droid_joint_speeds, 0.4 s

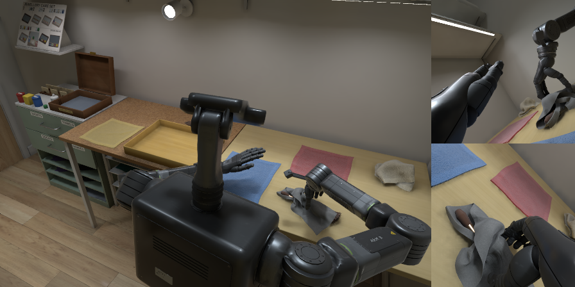R joints 85 35 -88 95 50 -63 56, 583 -104 783, -3 -1 -100, 98 22 -3, 58, tips 15 11 124, 21 83 125, 4 83 126, -12 84 122, -28 86 109. L joints 45 46 -52 83 -2 39 59, 568 127 835, 44 -78 -44, -20 39 -90, 30, tips 56 -104 74, 27 -144 97, 4 -154 102, -17 -145 97, -40 -122 86. Torso joints 199. Base. Camera -337 -272 1602, 71 46 -54, 54 -84 -1

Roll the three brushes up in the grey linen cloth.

[0.07, 0.02, 0.06, 0.07, 0.04, -0.09, 0.01, 0.40, 0.000, 0.000, 0.000, 0.000, 0.000, 0.000, 0.000, 0.000, 0.000, 0.000, 0.000, 0.000, 0.000, 0.000, 0.000, 0.00, 0.00, 0.00, 0.00, 0.00, 0.00, 0.00, 0.69, 0.000, 0.000, 0.000, 0.000, 0.000, 0.000, 0.000, 0.000, 0.000, 0.000, 0.000, 0.000, 0.000, 0.000, 0.000, 0.000, 0.000, 0.000, 0.000]
